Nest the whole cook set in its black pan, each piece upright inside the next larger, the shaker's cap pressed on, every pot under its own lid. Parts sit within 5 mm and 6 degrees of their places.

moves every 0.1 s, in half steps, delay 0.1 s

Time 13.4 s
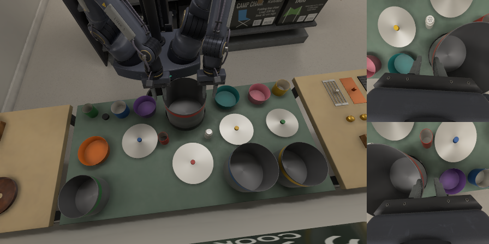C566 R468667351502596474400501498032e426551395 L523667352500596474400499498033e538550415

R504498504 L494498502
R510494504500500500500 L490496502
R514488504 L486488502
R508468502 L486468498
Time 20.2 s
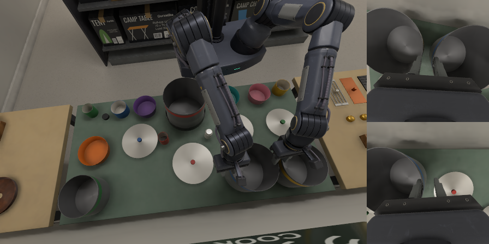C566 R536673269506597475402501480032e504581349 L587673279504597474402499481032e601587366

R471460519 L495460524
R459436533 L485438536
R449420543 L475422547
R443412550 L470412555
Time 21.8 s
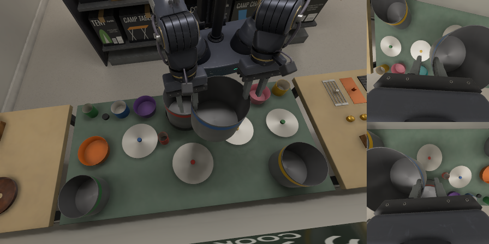C566 R496617316507596474402502480032e469549408 L547617326504596474402499481033e592552405

R416494584 L442494586
R418510582 L444512584
R424522576 L448524579
R430526570 L454528571
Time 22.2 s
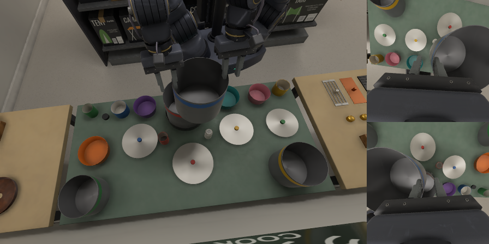C566 R481618333507596474402502480032e463552427 L532618344504596474402499481033e588549411

R440522558 L464524561
R453516543 L477518547
R463512531 L489514534
R476504517 L501506520
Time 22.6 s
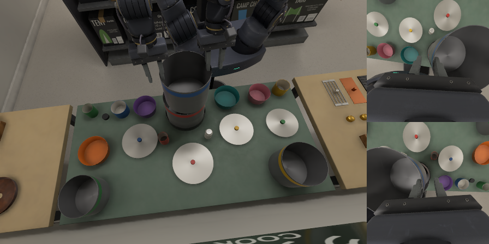C566 R472623345507596474402502480032e461554437 L523623355504596474402498481033e584549413

hold
R490496500500502504500
hold
R490500500 L514502502
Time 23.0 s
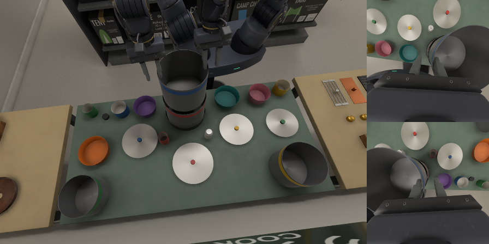C566 R471623346507597475402502480032e461554438 L521623356503597474402498481033e584549413

R490516500 L514518502
R490536498 L516538502
R490558498 L516560502e495506482
R490574498 L516578502
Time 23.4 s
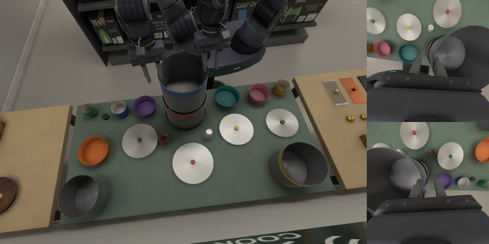C566 R470629346507597475402502480033e462553436 L521629356503597474402498481033e582550411

R490584498 L516588502
R490590500 L514592504
R490588500 L514592504
R490586500 L516592504
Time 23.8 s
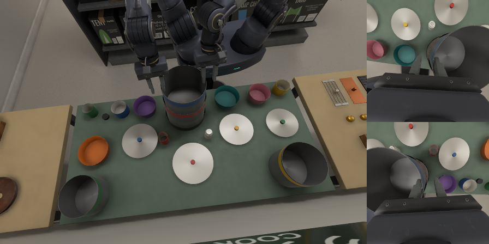C566 R470646346507597475402502480032e464551429 L521646356503597474402498481033e578552408

R492570500 L516576506
R492554500 L516558506
R490544500 L516548506
R490542500 L516546504
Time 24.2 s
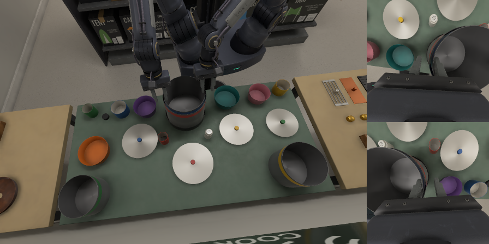C566 R471662346507597475402502480032e466550415 L521662356503597474402498481033e571556403

R490534498 L514536504
R490524498 L516528504
R490510498 L516516506
L516506506
